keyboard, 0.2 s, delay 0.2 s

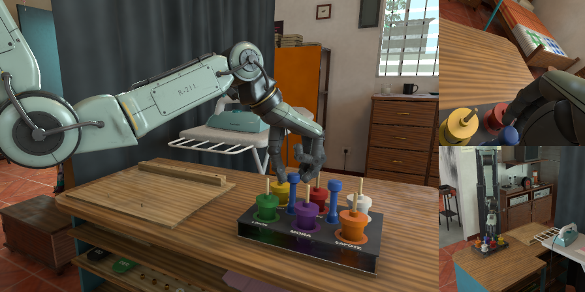R 157 213 620, 2 100 -2, 97 -1 22, 28, tips 19 32 149, 31 79 150, 8 79 150, -14 50 75. Base. Camera 349, 0 23 97, 100 1 0

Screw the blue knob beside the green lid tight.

> s1 q14
